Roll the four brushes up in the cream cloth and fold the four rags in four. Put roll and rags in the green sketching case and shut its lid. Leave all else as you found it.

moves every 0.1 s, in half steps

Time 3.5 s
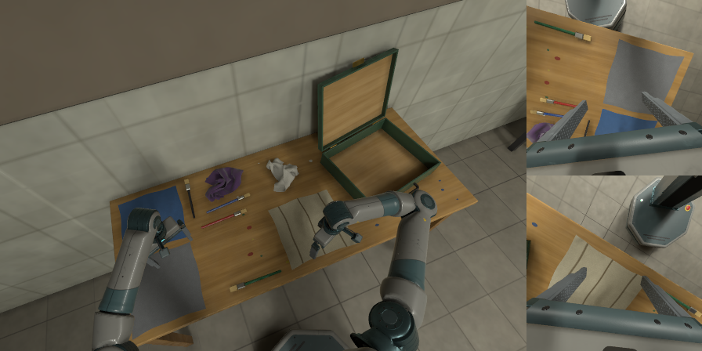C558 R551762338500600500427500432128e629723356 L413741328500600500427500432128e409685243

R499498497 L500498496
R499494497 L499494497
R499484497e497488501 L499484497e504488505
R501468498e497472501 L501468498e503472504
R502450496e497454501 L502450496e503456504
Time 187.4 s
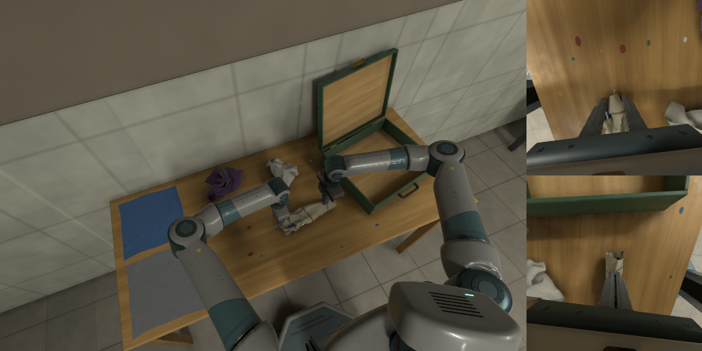C558 R559771388500600500535500406002e642685379 L506773369501600501465500594039e441686318

Le485498490
hold
hold
hold
L496512498499500502497
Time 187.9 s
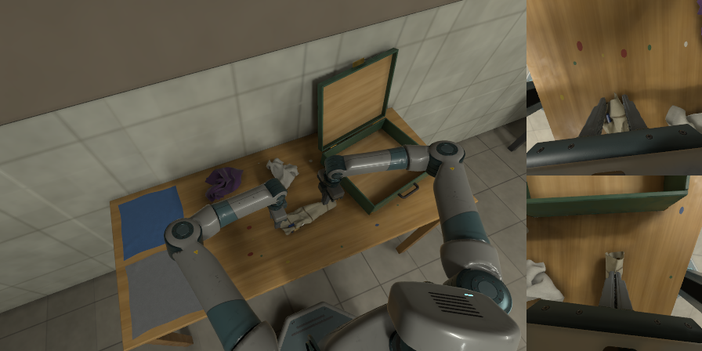C558 R559771388500600500535500406002e642685379 L505774368501600500465500594039e439685317

L494526499499500502493
L491540500500500500495
L491544500
L494542499
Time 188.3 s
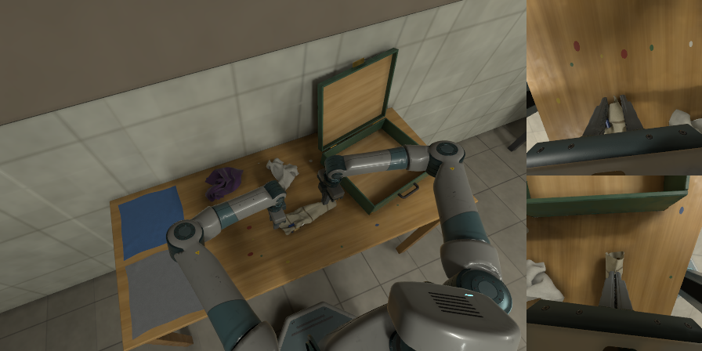C558 R559771388500600500535500406002e642685379 L504779368500600500465500594030e440688317

L496534498
L499530497
L501526498
L500526500500500500497
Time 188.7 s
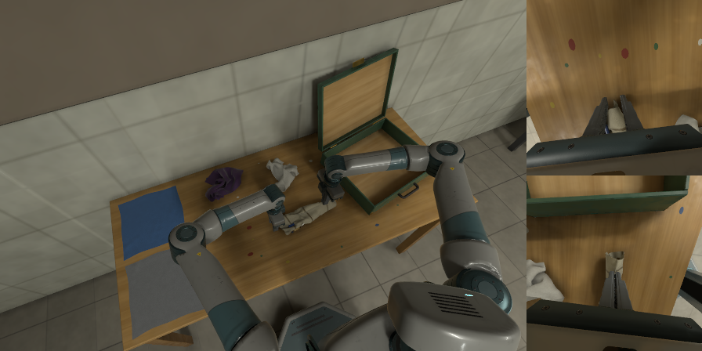C558 R559771388500600500535500406002e642685379 L503785368500600500465500594030e440692316

L502524501
L504518500
L507510499
hold
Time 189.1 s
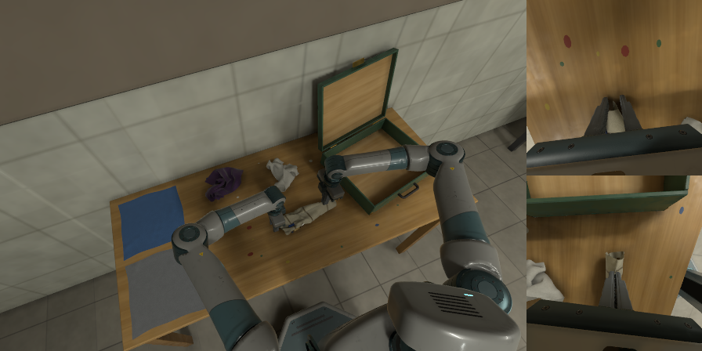C558 R559771388500600500535500406002e642685379 L504788368500600500465500594027e441694317

hold
hold
hold
L501498498502500501494
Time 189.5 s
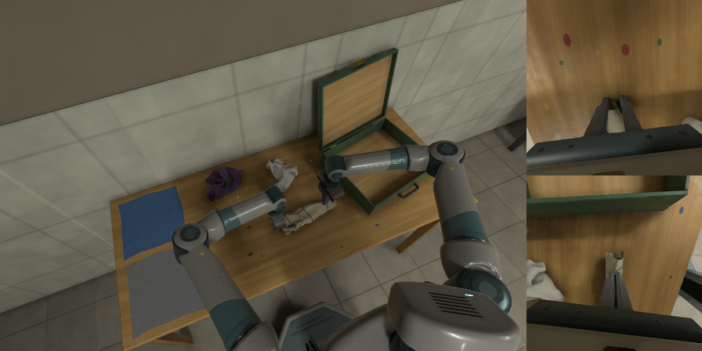C558 R559771388500600500535500406002e642685379 L504789369500600500465500594025e441695317

hold
hold
hold
L499498497500500500493
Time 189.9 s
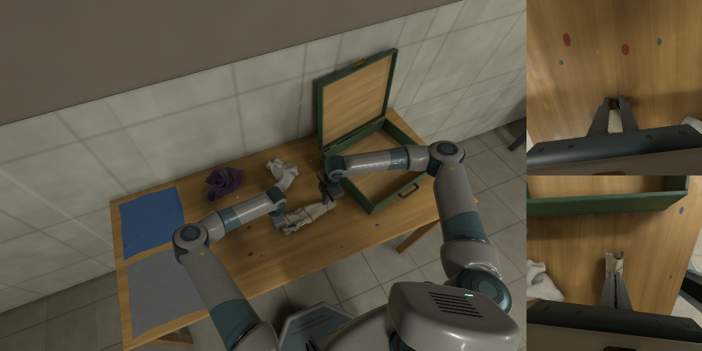C558 R559771388500600500535500406002e642685379 L504788369500600500465500594014e442695317

hold
hold
hold
hold
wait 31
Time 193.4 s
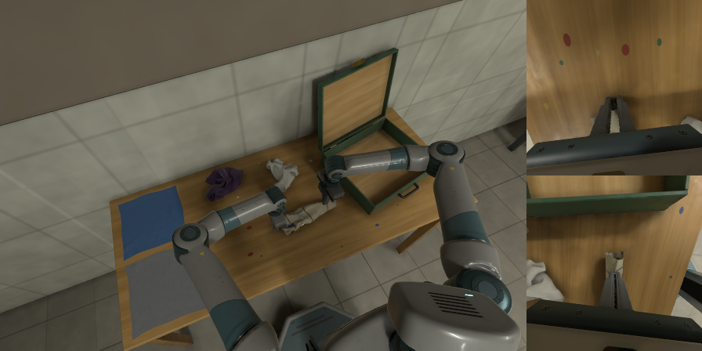C558 R559771388500600500535500406002e642685379 L504788369500600500465500594014e442695317

hold
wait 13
L499498497500500500494
hold
L499498497500500500497
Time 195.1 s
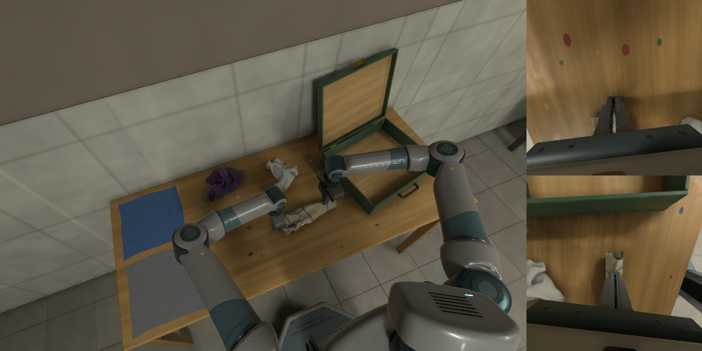C558 R559771388500600500535500406002e642685379 L504788368500600500465500594007e442695317

hold
L501498498500500500497
hold
hold
L499500497500500500504
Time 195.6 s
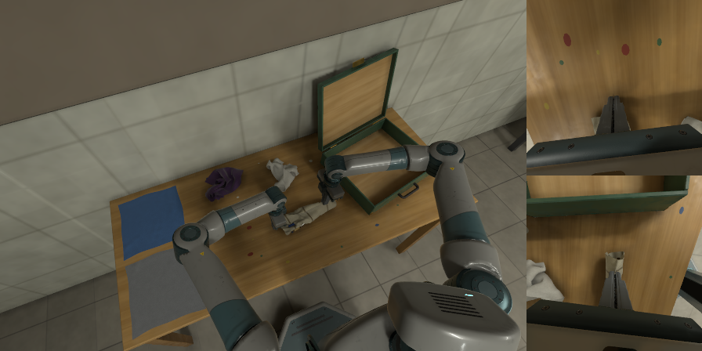C558 R559771388500600500535500406002e642685379 L504789368500600500465500594002e442695317

hold
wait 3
L496494507
L495488518
L491482529
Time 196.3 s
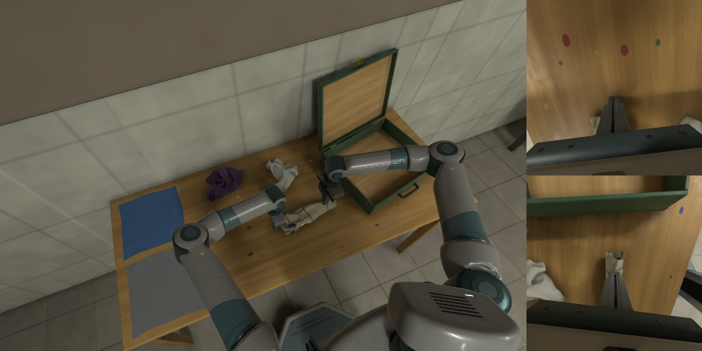C558 R559771388500600500535500406002e642685379 L504788370500600500465500594002e442694317

L490476535
L491470534
R501496498 L494462528e507476508
R502494496 L496452516e506468510
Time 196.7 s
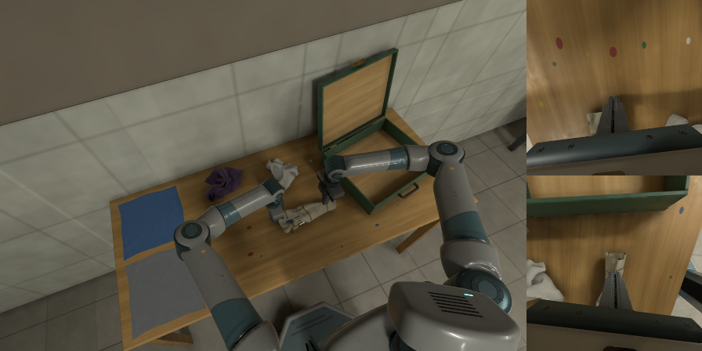C558 R559771388500600500535500406002e642685379 L502784375500600500465500594002e443692319

R502492496 L498446508
R503490495 L501442503
R501490494 L501442498
R503490490 L504444489
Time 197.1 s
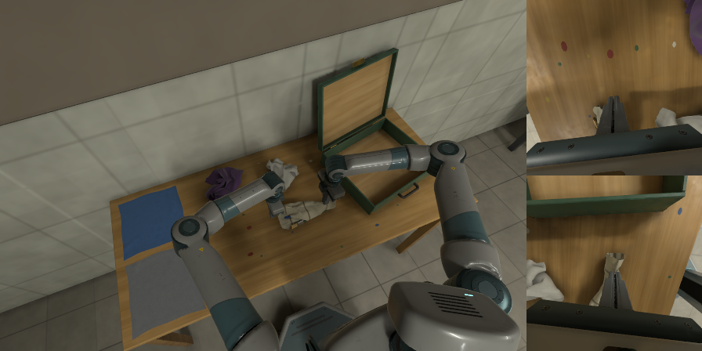C558 R560770388500600500535500406002e642684379 L502775377500600500465500594002e443686319

R506490485 L510450474
R509488480 L514454462
R510488478 L518456455
R509488475e503490499 L518458451
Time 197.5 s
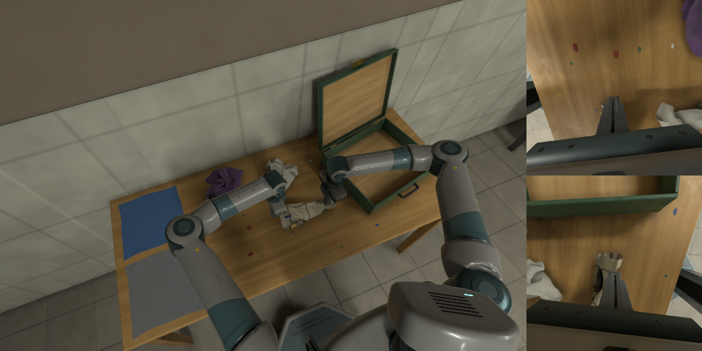C558 R561768385500600500535500406002e644684378 L504767372500600500465500594002e440682318

R509490475 L518460451
R510494474 L519468449
R511498472 L520476447
R512504470 L522490444
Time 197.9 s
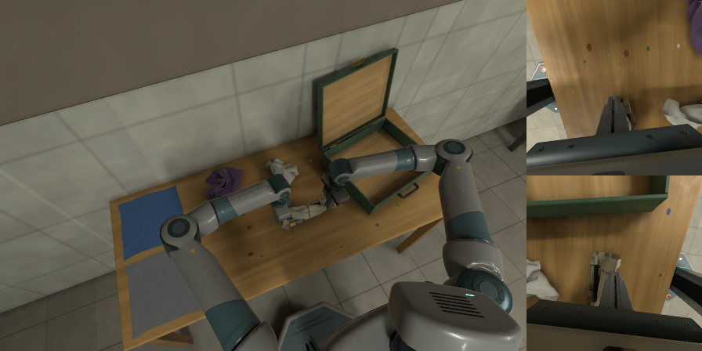C558 R562767381500600500535500406002e646682378 L508762364500600500465500594002e438678317

R513508468 L523500442
R514512467 L523510442e498502499
R513514464 L524514440e500504500
R513514464 L524514440e496508498
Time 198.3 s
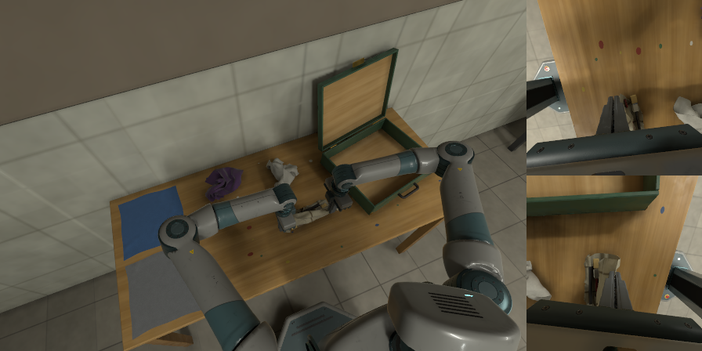C558 R565770376500600500535500406002e648684377 L511763355500600500465500594002e438679316

R512512466 L526514441
R514516467 L523518442
R513518468 L523524446
R513522468 L522532448
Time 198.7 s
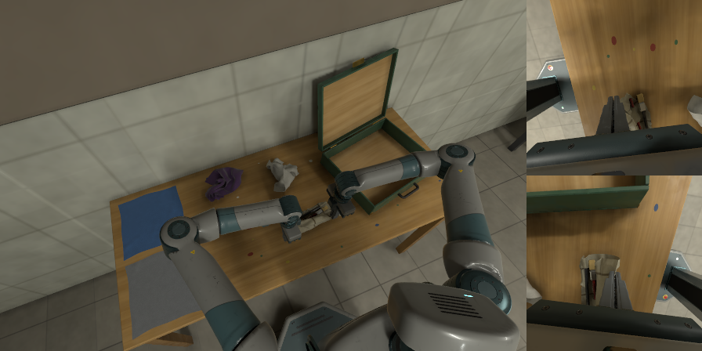C558 R567772371500600500535500406002e650686377 L515766346500600500465500594002e438681316

R512524470 L522538452
R512524470e502514496 L520540452
R511524472e504510497 L520540456
R509520475 L518536459
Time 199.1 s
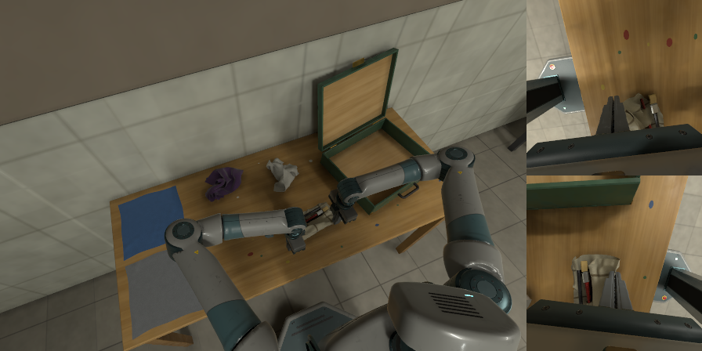C558 R569776367500600500535500406002e651688376 L519773338500600500465500594002e439686317

R507518479 L514530467
R505510487 L508518477
hold
hold
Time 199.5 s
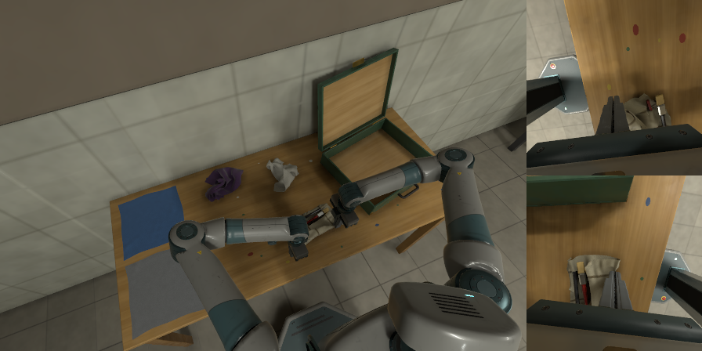C558 R570779364500600500535500406002e651690376 L521777334500600500465500594002e440690317

hold
R499498497
hold
L499500497
R499502497 L501510494
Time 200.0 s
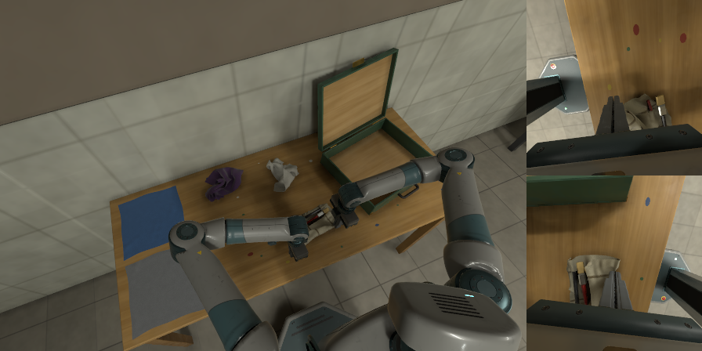C558 R570779364500600500535500406002e651690376 L521777334500600500465500594002e440690317

R500508496 L502524488
R500512496 L502534483
R500514496 L502540480500500500510
R500514496 L501538482500500500505
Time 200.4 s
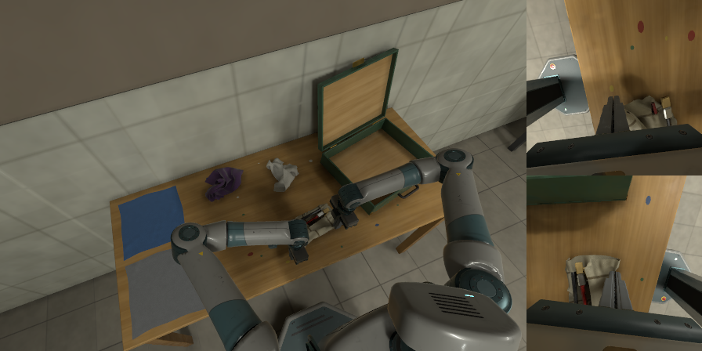C558 R570781364500600500535500406002e651691376 L521782332500600500465500594004e441693317

R500512496 L500532484501500498511
L500522488
hold
hold
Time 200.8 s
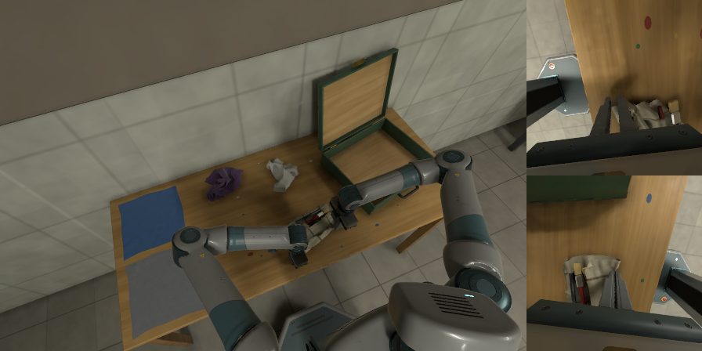C558 R570783363500600500535500406002e651692375 L521786330500600500465500594015e440697316

L501498498500500500509
L501498498
hold
hold
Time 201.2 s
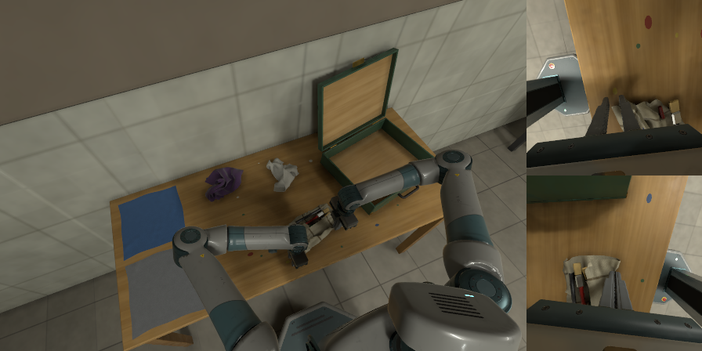C558 R570783363500600500535500406002e651692375 L521786330500600500465500594024e440697316

L499488497
L496476498502500501506
L496460498
L496452503
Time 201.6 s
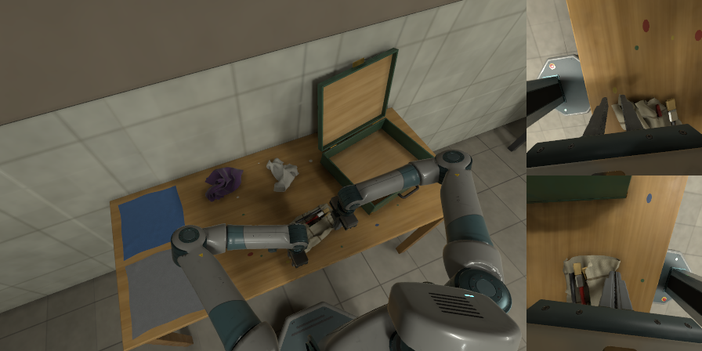C558 R570783363500600500535500406002e651692375 L521782330500600501465499594030e440695316

L495454518500498500500
L492462539500496500500
L490476563500492500500
R500500500 L491486584500490500503e509476512
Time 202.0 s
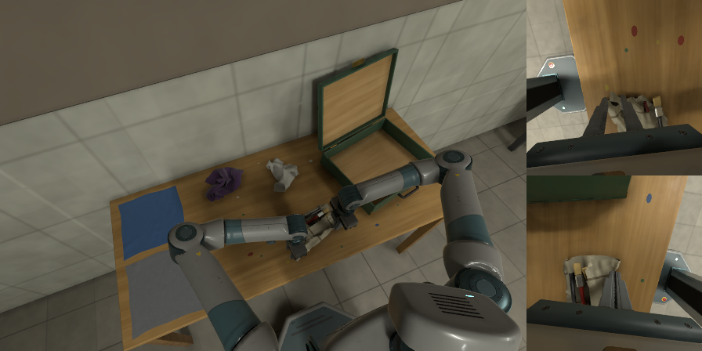C558 R570782363500600500535500406002e651692375 L520777337500600500462500593030e440690316

L490492593500490500500
L490494597500490500500
L489494599500488500500
L488496596500488500500
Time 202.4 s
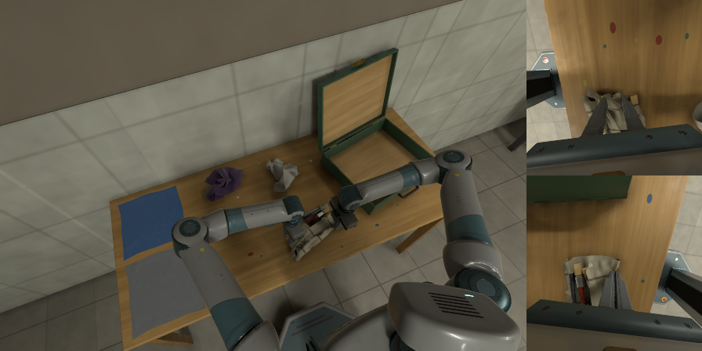C558 R570783364500600500535500406002e651692375 L518776354500600499457501590033e443688319

L491504584502490501500
L495514568503492499500
L498530545
L501540528
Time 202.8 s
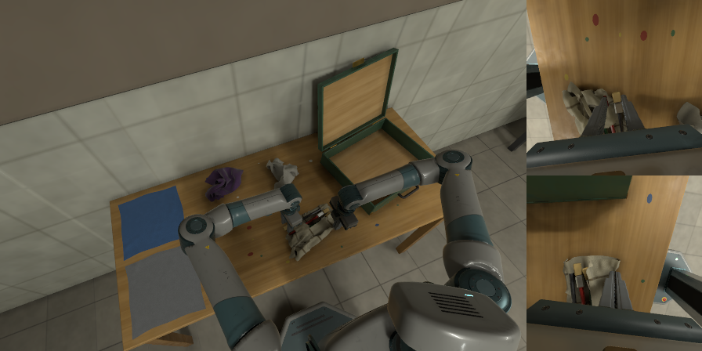C558 R570783364500600500535500406002e651692375 L517779365500600500453501588033e447690322

L499544513
L502540505
R499498497 L501532503
L500526500
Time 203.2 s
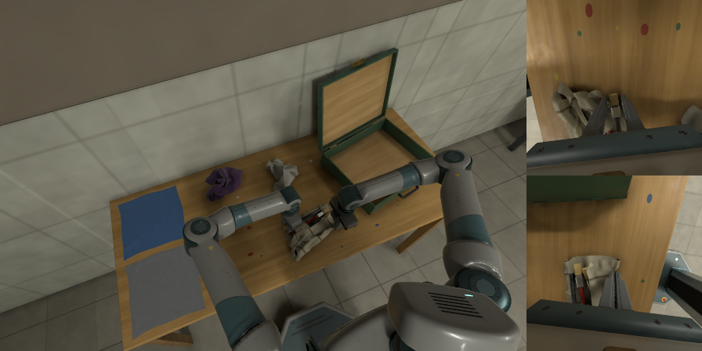C558 R570783364500600500535500406002e651692375 L517786366500600500453500588033e448694322

L499520497
L499516497
hold
hold
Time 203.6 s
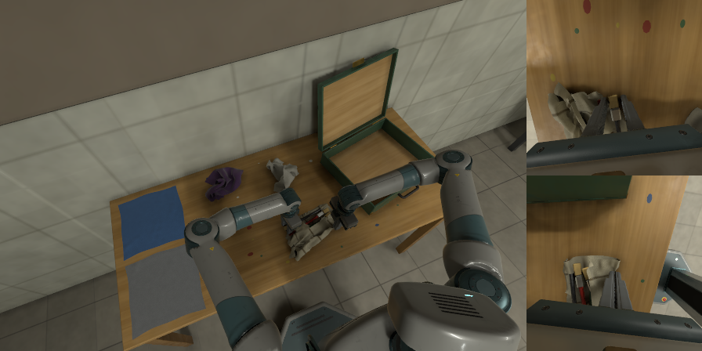C558 R570783364500600500535500406002e651692375 L517788366500600500453500588033e449696322

hold
hold
L499500497500500500493
hold
L499500497500500500493
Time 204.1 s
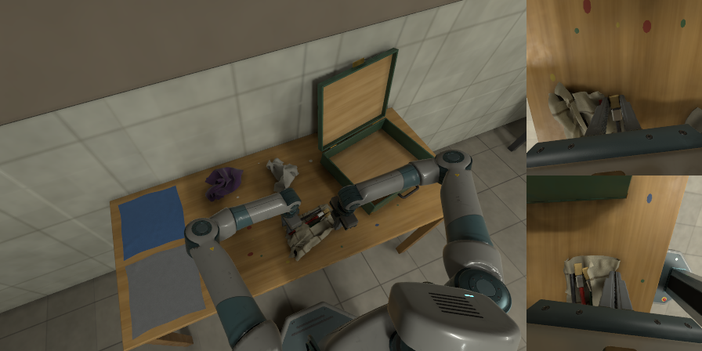C558 R570783364500600500535500406002e651692375 L517788366500600500453500588026e449696322

Le504496502
L498498499500500500493
hold
R499498497 L498500499502500501493
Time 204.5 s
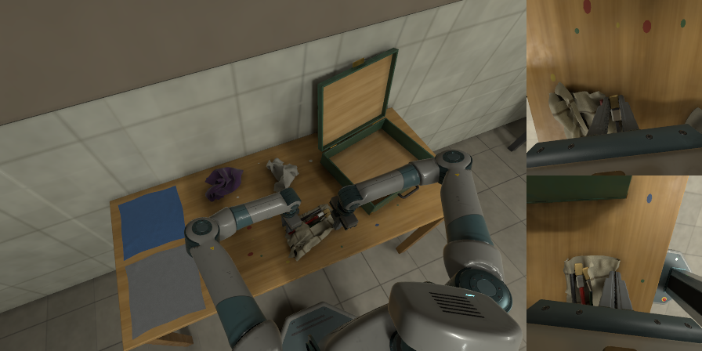C558 R570783364500600500535500406002e651692375 L517788366500600500453500588022e449696322

L499500497502500501504
hold
L499500497500500500500
hold
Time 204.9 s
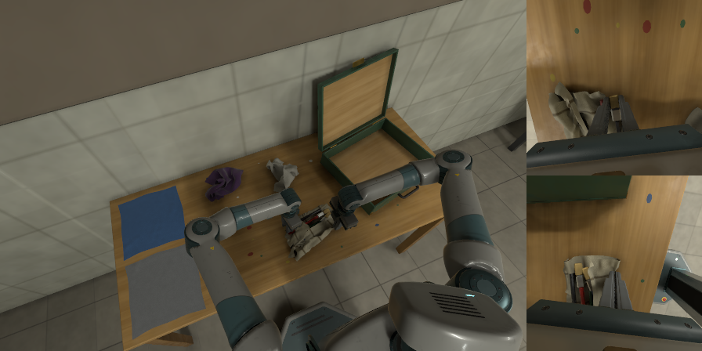C558 R570783363500600500535500406002e651692375 L517788366500600500453500588022e449695322

hold
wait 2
L498496499
L498494499
L495492497
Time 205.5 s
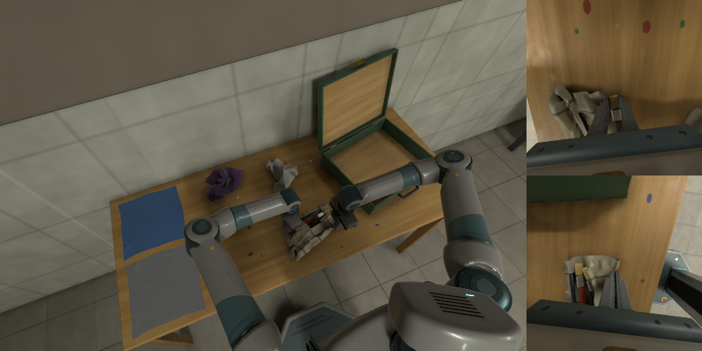C558 R570783364500600500535500406002e651692375 L517788366500600500453500588022e449695322

L490490492
L482492488
L476492485
L473494483
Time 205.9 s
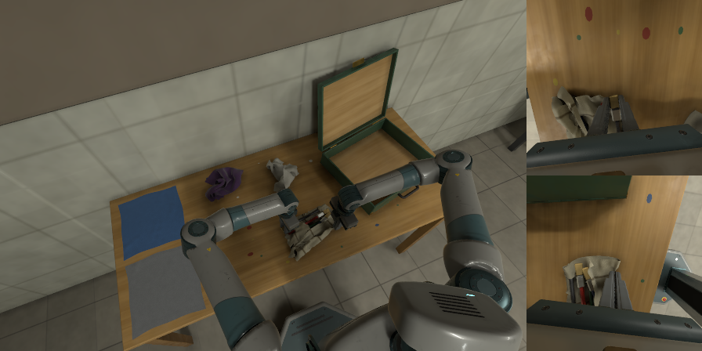C558 R570783364500600500535500406002e651692375 L515787365500600500453500588022e447695321

L471496482
L469496481
L469496481
L468496483
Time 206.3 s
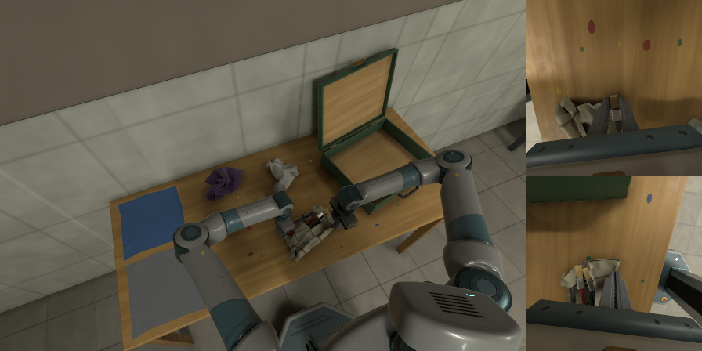C558 R570783364500600500535500406002e651692375 L510787362500600500453500588022e442694317

L470496484
L470494484
L470490484
L471482482
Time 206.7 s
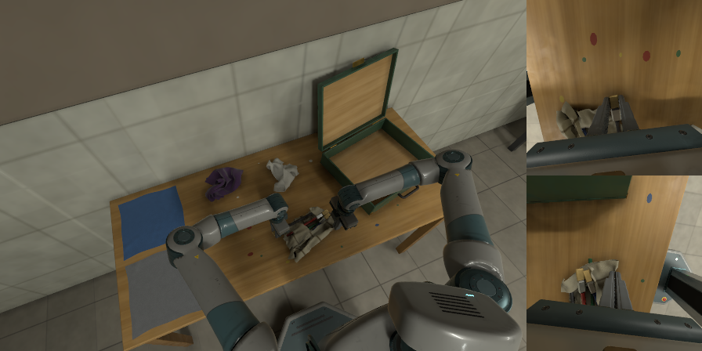C558 R570783364500600500535500406002e651692375 L505786360500600500453500588022e438693314

L473472483
L475464484e475474484
L475460484e476472485
L478464486e480474487
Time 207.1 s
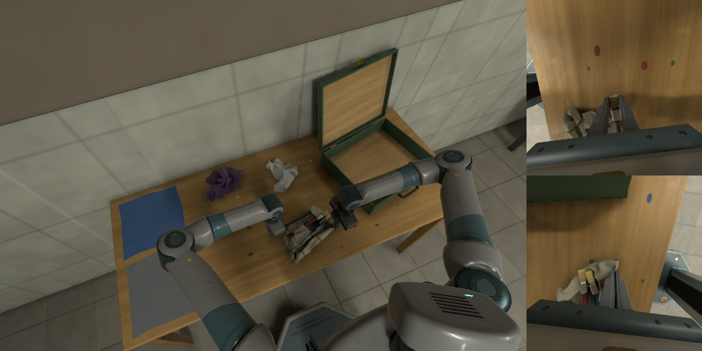C558 R570783363500600500535500406002e651692375 L501780357500600501453500588022e433690311

L482470488e485480490
L488480493
hold
hold
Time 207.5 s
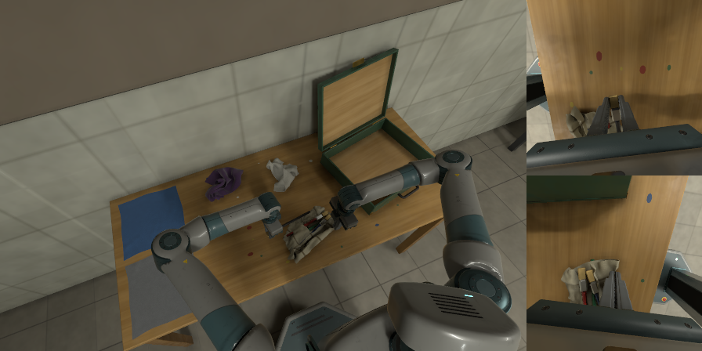C558 R570783363500600500535500406002e651692375 L499777356500600500453500588022e431687310

L499498497
hold
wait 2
R499500497 L472498494500502500500
R500502496 L440496490500504500500
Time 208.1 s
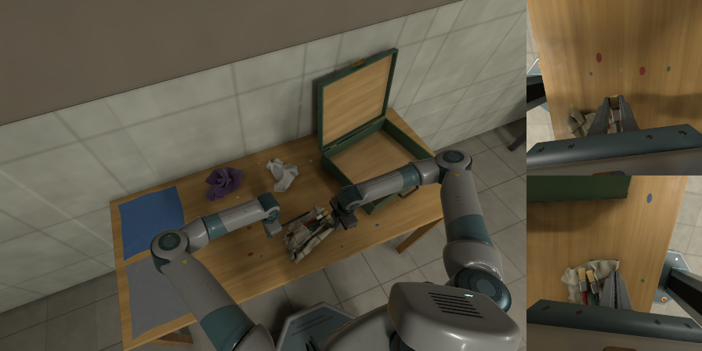C558 R570783364500600500535500406002e651692375 L497777356500600500453500588022e431687309

R500504496 L409494487500506500500
R500504496 L395494483500508500500
R500506496 L387494481500508500500
R502506496 L384494482500508500500e446488432
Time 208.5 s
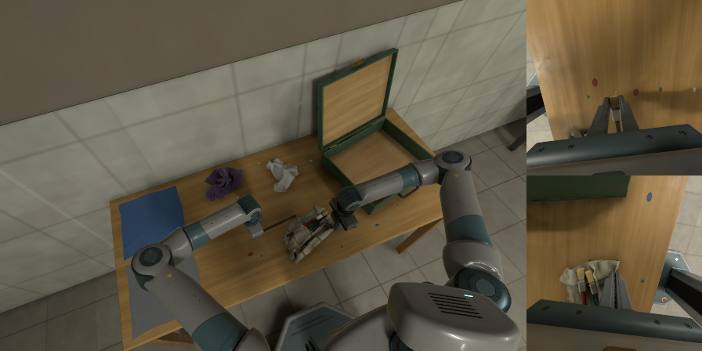C558 R570784363500600500535500406002e651693375 L479777354500600500457500590022e421685299

R502506496 L384494482500508500500e449484431
R502506496 L384494482500508500500e454482434
R501506494 L383494484501508503500
R501506494500500500505 L386496483501508503500
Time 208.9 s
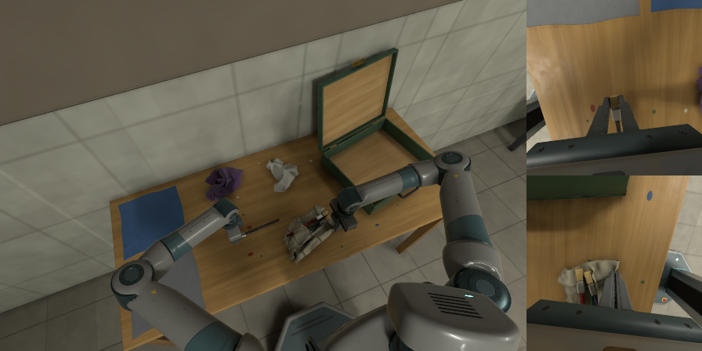C558 R570785363500600500535500406004e651694375 L460776351500600500462500592022e413682287

L392500484501508503500
R502504496500500500511 L403508486500506500500
L420520488500504500500
R501500498500500500508 L434530491
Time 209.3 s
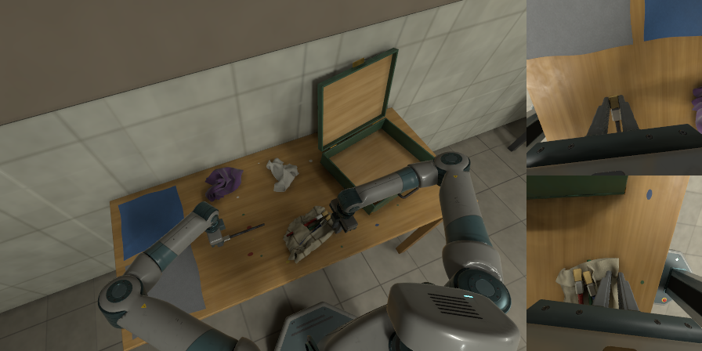C558 R570786362500600500535500406024e651694375 L445778349500600500465500594022e408683277

R501494498 L448536494
R501488498502500501503 L459536496
R503476499 L472532496
R503466499500500500503 L488528498
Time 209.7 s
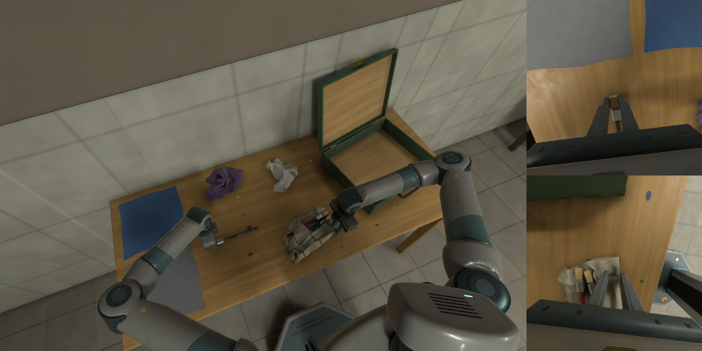C558 R570784362500600500535500406030e651694375 L438784348500600500465500594022e407686275

R503458499 L496524498
R502456501 L501522498
R497460514500494500500 L501518498
R488466530500490500504 L501512498500500500510e503502506
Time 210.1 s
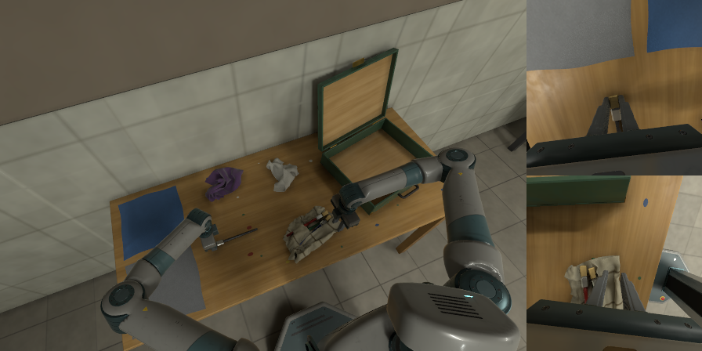C558 R570777364500600500536500407034e652690375 L438788348500600500465500594022e407688275

R480470548500484500500 L501504498500500500507
R475474557500480500500 L503498499500500500503
R474482556500482500500 L503486499
R473488549502486501500 L504474497
